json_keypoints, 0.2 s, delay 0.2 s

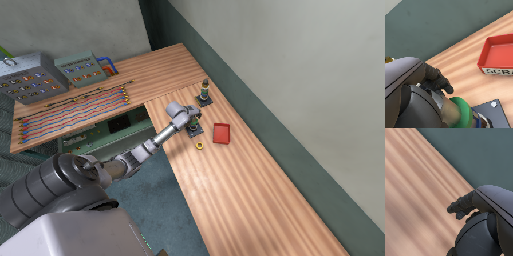R 291 -413 102, 0 0 -100, 100 0 0, 96, tips 15 -12 123, 26 105 124, 5 106 125, -16 106 122, -40 102 103. L 513 378 125, 3 0 -100, -100 0 -3, 64, tips 15 -7 125, 24 -86 126, 5 -87 126, -11 -40 66, -27 -38 59. Base. Head 48 62. Camera 203 47 879, 31 34 -89, 74 -67 0
{"right": {"points": [291.0, -413.4, 222.2, 232.9, -413.4, 102.2, 348.9, -413.4, 102.2], "thumb": [15.0, -12.0, 123.1], "index": [25.9, 105.4, 124.4], "middle": [5.0, 106.3, 125.3], "ring": [-16.1, 106.2, 121.7], "little": [-39.7, 102.0, 103.2]}, "left": {"points": [510.0, 377.4, 245.0, 471.1, 377.8, 123.9, 555.2, 377.8, 126.1], "thumb": [15.3, -7.5, 124.5], "index": [24.1, -86.4, 125.7], "middle": [5.0, -86.6, 125.7], "ring": [-11.3, -39.8, 65.5], "little": [-27.0, -37.5, 59.1]}, "base": [0.0, 0.0, 0.000], "head": [0.834, 1.087]}

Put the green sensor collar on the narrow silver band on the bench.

{"right": {"points": [290.8, -413.3, 222.1, 232.7, -413.3, 102.1, 348.7, -413.3, 102.1]}, "left": {"points": [509.7, 377.8, 241.8, 475.2, 378.1, 120.9, 550.4, 378.1, 122.8], "thumb": [15.3, -12.5, 124.5], "index": [24.1, -82.4, 125.7], "middle": [5.0, -81.6, 125.7], "ring": [-11.4, -39.8, 65.2], "little": [-27.1, -37.5, 59.2]}, "base": [0.2, 0.0, 0.000], "head": [0.832, 1.087]}
